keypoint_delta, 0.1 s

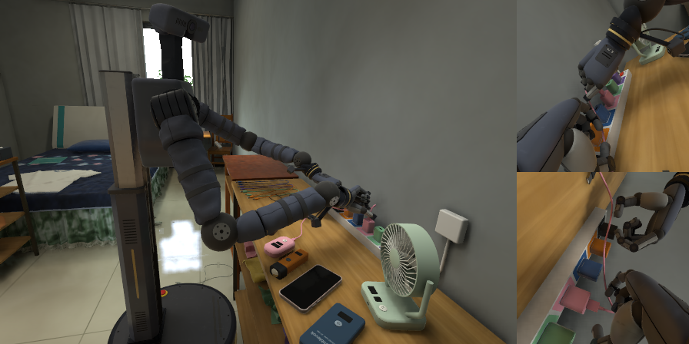R 380 347 762, 90 41 -10, 11 -1 99, 29, tips 15 17 112, 15 79 112, 7 43 70, -10 40 64, -21 39 57. L 288 380 881, 25 93 -28, -62 37 69, 10, tips 18 -29 107, 18 -65 108, 6 -43 74, -10 -40 66, -21 -39 60. Base. Camera 442, 1 28 96, 100 -3 0

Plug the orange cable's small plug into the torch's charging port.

R500499500499500494500500506t500496499i499503500m500500504r500500502l501500502 L500500500497501504502498497t500499500i500500500m500500500l500500500 B500500500
